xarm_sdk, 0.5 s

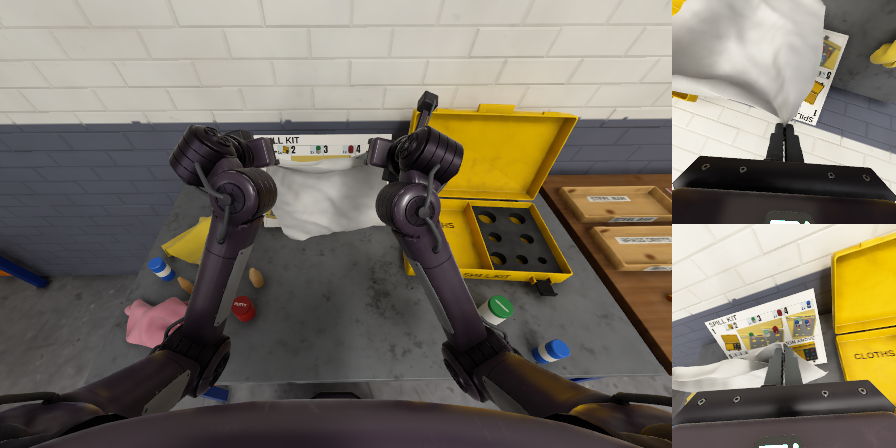R 589 -97 367, 78 16 -60, 1 -97 -25, 2. L 588 151 366, 78 -15 -60, -1 97 -25, 2. Base. Head 0 52. Camera 132 0 716, 62 0 -79, 0 -100 0
right.set_servo_cartesian([589.3, -96.8, 366.5, -157.6, -49.6, -17.1])
right.set_gripper_position(19)
left.set_servo_cartesian([588.0, 150.6, 366.3, -157.7, 49.2, -162.4])
left.set_gripper_position(16)
base.move(0.0, 0.0, 0.0)
head.move(0.0, 51.5)

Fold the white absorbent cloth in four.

right.set_servo_cartesian([589.8, -97.6, 359.7, -161.5, -49.7, -13.1])
right.set_gripper_position(32)
left.set_servo_cartesian([587.5, 151.0, 358.9, -161.1, 49.1, -165.9])
left.set_gripper_position(23)
base.move(0.0, -0.1, 0.0)
